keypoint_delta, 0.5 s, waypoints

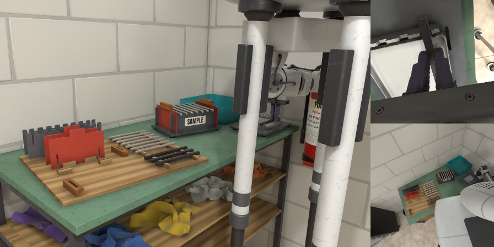R 433 362 1489, 0 100 0, 75 0 -66, 9. Base. Camera 413, 1 26 97, 100 -2 0

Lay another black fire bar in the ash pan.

R500494500489500510511501490 B500500500
